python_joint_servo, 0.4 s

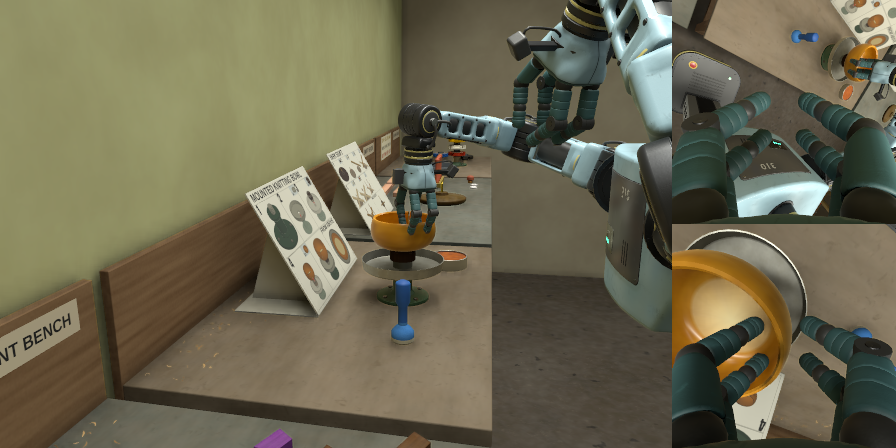R joints 109 61 -93 106 -81 100 107, 457 -274 187, 4 -5 -100, -48 88 -6, 28, tips 18 -24 131, 19 21 130, -19 22 131, -19 -22 131. L joints 130 63 -59 120 -42 98 20, 264 146 423, 27 -46 -85, 42 -74 53, 22, tips 18 19 131, 19 -19 132, -19 -19 131, -19 19 131. Torso joints 672. Camera 353 933 482, 22 -95 -23, -98 -22 -2
right.servo_j([1.895, 1.059, -1.621, 1.856, -1.414, 1.754, 1.876])
right.gripper.move(0.028)
right.move_thumb(0.018, -0.024, 0.131)
right.move_index(0.019, 0.021, 0.130)
right.move_middle(-0.019, 0.022, 0.131)
right.move_ring(-0.019, -0.022, 0.131)
left.servo_j([2.265, 1.105, -1.038, 2.103, -0.736, 1.718, 0.348])
left.gripper.move(0.022)
left.move_thumb(0.018, 0.019, 0.131)
left.move_index(0.019, -0.019, 0.132)
left.move_middle(-0.019, -0.019, 0.131)
left.move_ring(-0.019, 0.019, 0.131)
torso.move(0.672)

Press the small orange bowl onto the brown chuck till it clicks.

right.servo_j([1.918, 1.052, -1.594, 1.697, -1.400, 1.823, 1.735])
right.gripper.move(0.037)
right.move_thumb(0.018, -0.028, 0.131)
right.move_index(0.019, 0.027, 0.130)
right.move_middle(-0.019, 0.027, 0.131)
right.move_ring(-0.019, -0.027, 0.131)
left.move_thumb(0.018, 0.020, 0.131)
left.move_ring(-0.019, 0.020, 0.131)
